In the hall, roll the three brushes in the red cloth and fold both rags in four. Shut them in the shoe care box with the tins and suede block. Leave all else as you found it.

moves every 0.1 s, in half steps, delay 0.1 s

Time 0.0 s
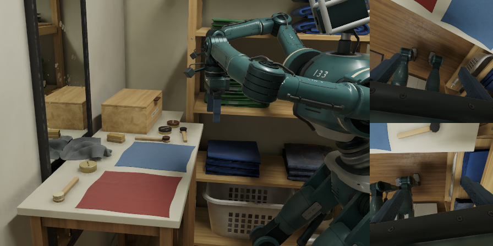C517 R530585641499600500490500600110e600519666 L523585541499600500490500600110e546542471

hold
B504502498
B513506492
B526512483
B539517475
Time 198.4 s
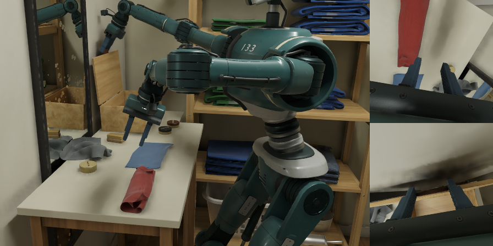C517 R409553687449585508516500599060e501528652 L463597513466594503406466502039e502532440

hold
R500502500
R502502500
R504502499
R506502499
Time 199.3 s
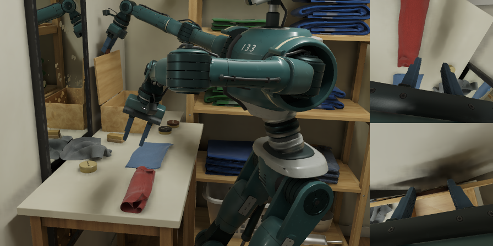C517 R411552687448585508516500599060e504530654 L463597513466594503406466502039e502532440

R506502499
R504502499
hold
hold
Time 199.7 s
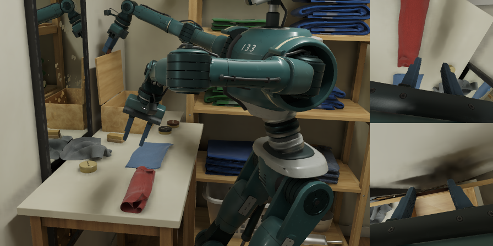C517 R412552686448585508516500599060e506530655 L463597513466594503406466502039e502532440

R500500500500500500500
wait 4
R498500500500500500518
hold
hold
hold
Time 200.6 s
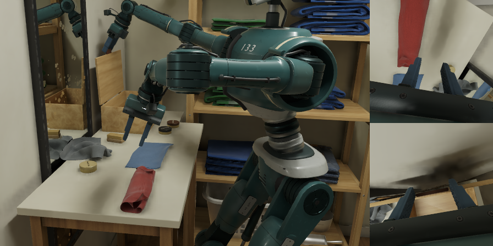C517 R412552686448585508516500599074e505530655 L463597513466594503406466502039e502532440

hold
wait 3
R504494499
R506486499
R510476500
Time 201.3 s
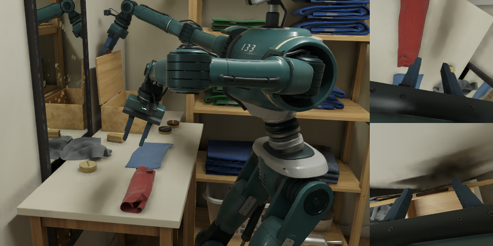C517 R413552686448585508516500599078e506530655 L463597513466594503406466502039e502532440

R512470498
R512472498
R508480500
R504488501
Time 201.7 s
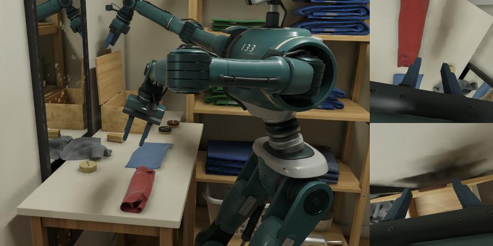C517 R415546686448585508516500599078e506529655 L463597512466594503406466502039e502532440

hold
hold
hold
R511502496501498496500
R525504491500498490500
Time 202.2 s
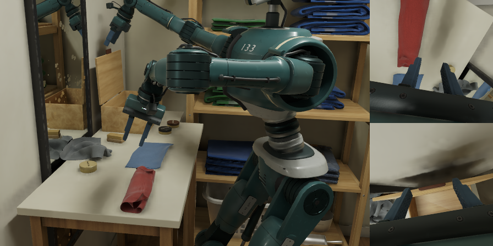C517 R415545686449585508515500599078e507529655 L463597513466594503406466502039e502532440

R544506485498498482500
R561510477497496476500
R567516469496496470500
R566526464495496468500
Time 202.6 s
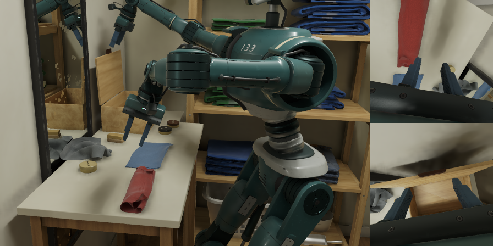C517 R425547682461592506513499599078e510530657 L463597513466594503406466502039e502532440

R559540459495498466500
R554552454497498466500
R547560453497500466500
R545562452497500466500
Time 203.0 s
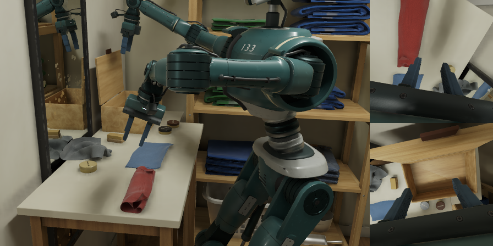C517 R437556673483599503511499599078e513533659 L463597513466594503406466502039e502532440

R541560454495500468500
R536552458496500470500
R528540468497500478500
R518526478497500486500
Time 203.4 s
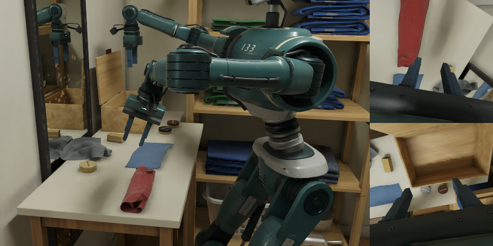C517 R446568663506600500511499599078e513535659 L463597513466594503406466502039e502532440

R508512490498500492500
hold
R500500500500500500500
hold
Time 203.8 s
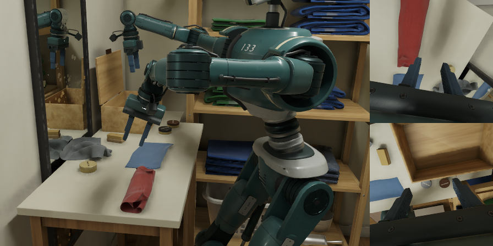C517 R447570662511599500511499599078e513535659 L463597513466594503406466502039e502532440

hold
R502504489
R505510476500500502500
R511518457501500504500
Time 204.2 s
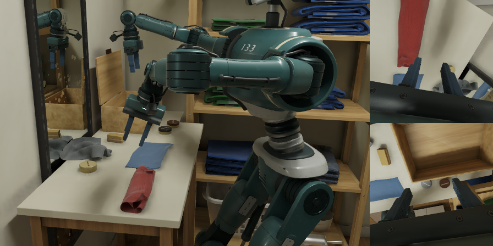C517 R448571660510599500511499599078e514536660 L463597513466594503406466502039e502532440

R518524441499500504500
R522530428499500504500
R522534422499502506500
R522534420501502506500
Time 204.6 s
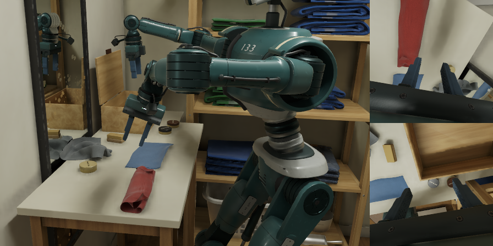C517 R451576647507600500511500599078e519538662 L463597513466594503406466502039e502532440

R522534420499502506500
R521534418499500506500
R522534420499500504500
R522534420499500504500
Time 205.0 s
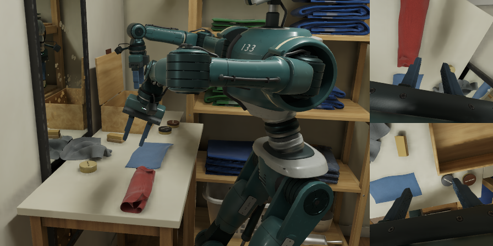C517 R456583630502600500512499599078e520538662 L463597513466594503406466502039e502532440

R522538422499500504500
R521544424499500504500
R519548426
R518552431e469494488 Le502500500
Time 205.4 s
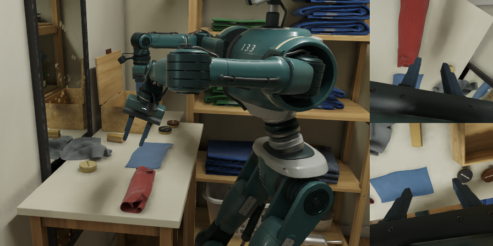C517 R460592613500600500513500599078e516539661 L463597513466594503406466502039e502532440

R518556433500502500500
R518556433
R520560432
R518558433498500500500
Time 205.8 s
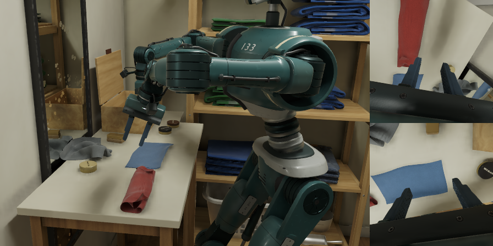C517 R465603599500600500514500599078e507539657 L463597512466594503406466502039e502532440

R518558433e447508470
R519554437e450510466
R516548441e452512465
R511536457e463510471
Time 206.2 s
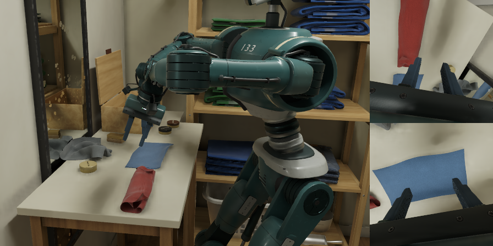C517 R468615585500600500514500599078e496541649 L463597513466594503406466502039e502532440

R506524472498502502500e478504482
R503512487e490500492
R503504495500500500500e498504498
Re500500502
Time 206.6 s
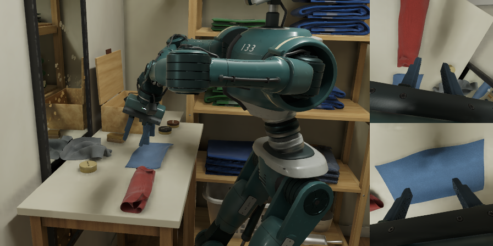C517 R470620580499600500515500599078e493542647 L463597513466594503406466502039e502532440

hold
hold
R498506500
R498516502
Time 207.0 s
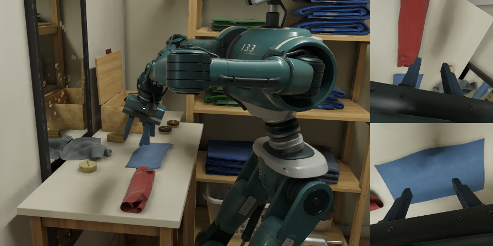C517 R470620580500600500515500599078e493542647 L463597513466594503406466502039e502532440

R500528502500498500500
R500538502
R498544502500498500500
R500544502
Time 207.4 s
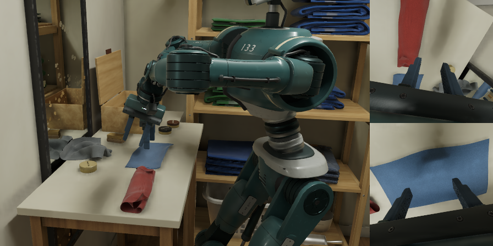C517 R470626580500600500514500599078e492545646 L463597513466594503406466502039e502532440

R500532502
R500520502
R500510500
R500504500500498500500
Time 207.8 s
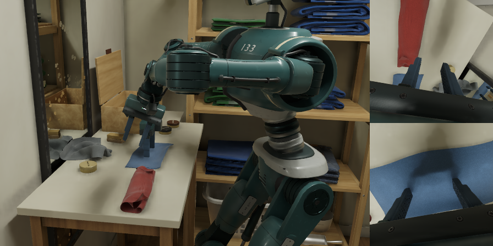C517 R470633581500600500513500599078e491547645 L463597513466594503406466502039e502532440

hold
hold
hold
R500502500
R500504500
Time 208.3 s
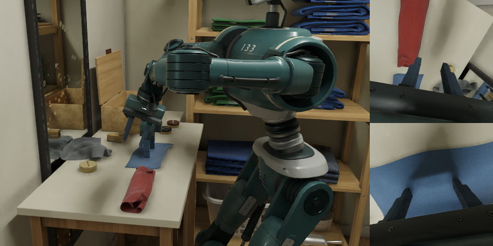C517 R470633581500600500513500599078e491547645 L463597513466594503406466502039e502532440

R500506500
R500506498
R500506498
R500506500
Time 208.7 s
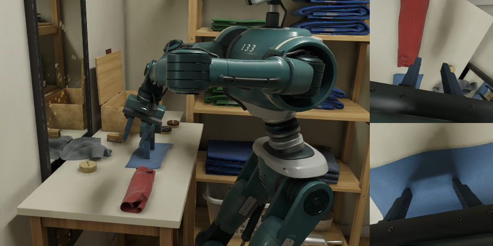C517 R470634581500600500513500599078e491547644 L463597513466594503406466502039e502532440

R500506502
R500508502
hold
hold
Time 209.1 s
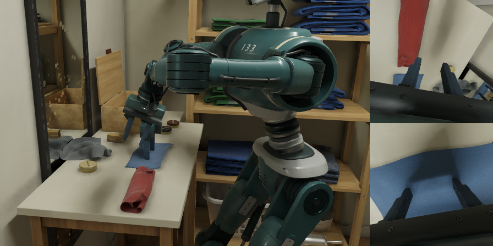C517 R470634581500600499513501599078e491547645 L463597513466594503406466502039e502532440

R500506502502500500492
hold
hold
hold
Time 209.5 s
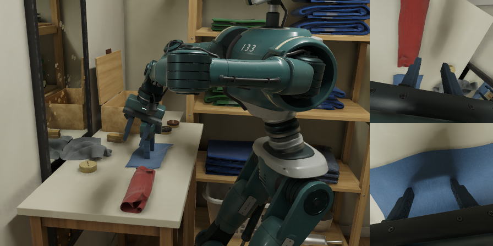C517 R470634580500600499512501599070e491547645 L463597512466594503406466502039e502532440

R500504502502502500495
hold
R500506502502500500500
hold
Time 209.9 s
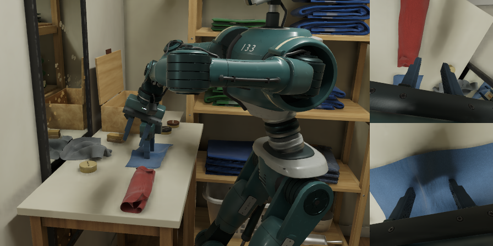C517 R470634580500600499513501599065e491547644 L463597513466594503406466502039e502532440

R501506504502500500494
hold
hold
hold
R501506504502500500495
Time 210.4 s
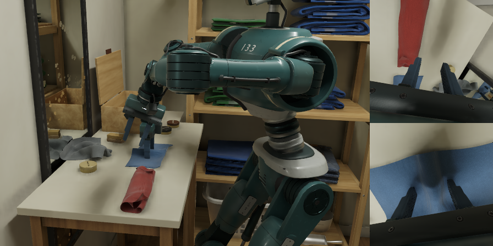C517 R470634580500600499513501599059e491547644 L463597512466594503406466502039e502532440

hold
hold
hold
R500506502502500500493
hold
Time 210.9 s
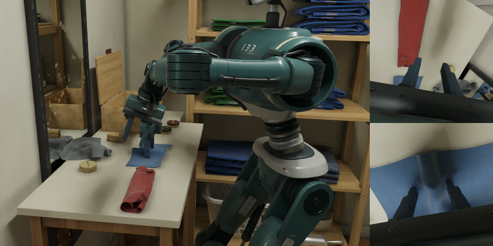C517 R469634580499600499513501599048e491547644 L463597512466594503406466502039e502532440

hold
hold
R501506504502500500495
hold
hold
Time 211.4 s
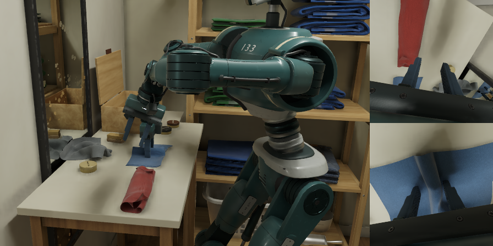C517 R469634580499600499513501599043e491547644 L463597512466594503406466502039e502532440

hold
R501506504502500500494
hold
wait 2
R503506503502500500494
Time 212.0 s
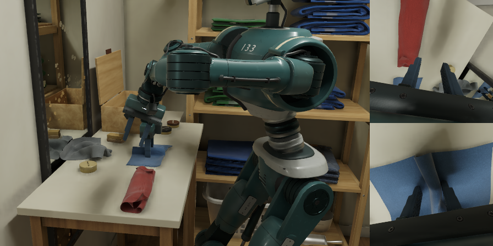C517 R469634580499600499513501599038e491547644 L463597512466594504406466502039e502532440

hold
hold
hold
R501508504502500498494
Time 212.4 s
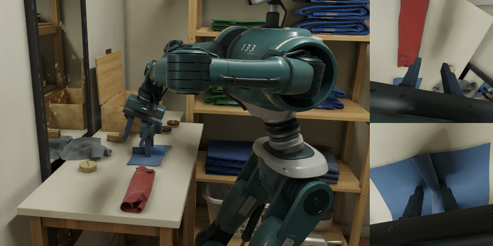C517 R469634580499600500513501599032e491547644 L463597512466594504406466502039e502532440

hold
R501506504
hold
R500506502500500500494
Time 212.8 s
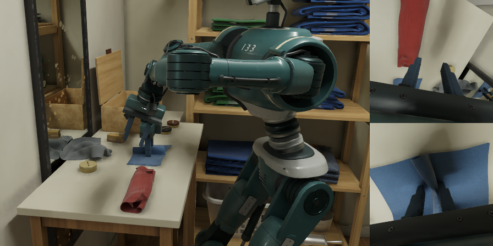C517 R469634580500600499512501599026e491547644 L463597512466594503406466502039e502532440

hold
hold
R503506503502500500500
R503506503502500500494
hold
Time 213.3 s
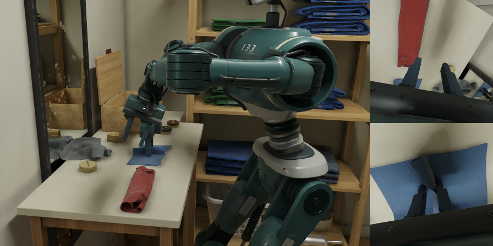C517 R470634580500600499513501599017e491547644 L463597512466594503406466502039e502532440

R500506502
hold
R500506502502500500494
hold
hold
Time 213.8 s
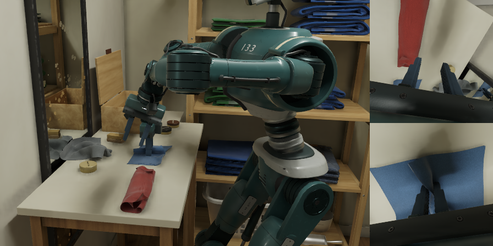C517 R470634580500600500512500599010e491547644 L463597512466594503406466502039e502532440

hold
R500506502500502500497
hold
R500506502500500500503
